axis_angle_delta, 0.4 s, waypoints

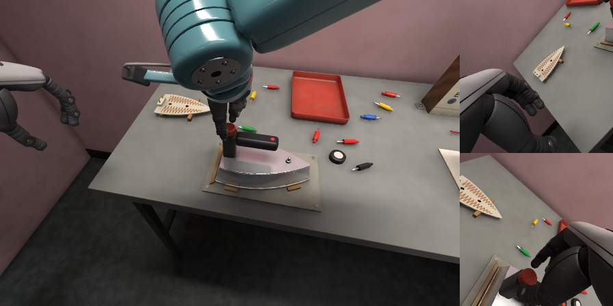R 501 -36 932, 0 1 -100, 91 -42 -1, 18, tips 15 24 124, 16 70 125, 6 44 74. L 489 246 960, 1 0 -100, -91 42 0, 42, tips 15 -18 124, 24 -75 125, 6 -75 125. Base. Camera 213 -8 1204, 63 -7 -77, -10 -99 0

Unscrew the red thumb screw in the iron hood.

right position: -0.1 0.1 0.1; rotation: 0.00 0.00 -1.00 51.4; gripper: 1.8; thumb: 0.0 0.1 0.0; index: 0.0 0.0 0.0; middle: 0.0 0.0 0.0
left position: 0.0 0.0 0.0; rotation: -0.94 -0.27 -0.21 0.1; gripper: 4.3; thumb: 0.0 0.0 0.0; index: 0.0 -0.1 0.0; middle: 0.0 0.0 0.0
base: 0.0 0.0 0.0
